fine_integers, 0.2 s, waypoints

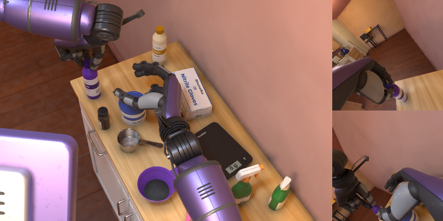R 700 473 226, -32 91 -25, 94 34 0, 84, tips 26 27 217, 41 137 220, 11 137 219, -17 70 116, -37 69 104. L 654 664 181, 0 0 -100, 21 -98 0, 16, tips 27 -62 217, 41 -104 219, 10 -104 219, -17 -71 103, -37 -71 93. Camera 183 -345 1388, 37 46 -81, 79 -61 2
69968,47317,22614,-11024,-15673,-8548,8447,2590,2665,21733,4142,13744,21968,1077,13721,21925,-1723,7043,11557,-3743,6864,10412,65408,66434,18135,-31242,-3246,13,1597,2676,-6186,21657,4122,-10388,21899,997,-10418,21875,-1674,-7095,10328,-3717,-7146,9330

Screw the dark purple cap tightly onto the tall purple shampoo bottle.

69938,47328,22608,-11019,-15675,-8544,8460,2598,2636,21737,4196,13746,21904,1076,13736,21929,-1727,7044,11554,-3701,6866,10426,65409,66442,18422,-31239,-3247,13,146,2886,-9192,20550,3838,-8850,21380,945,-8776,21161,-1784,-7177,9996,-3717,-7246,8930
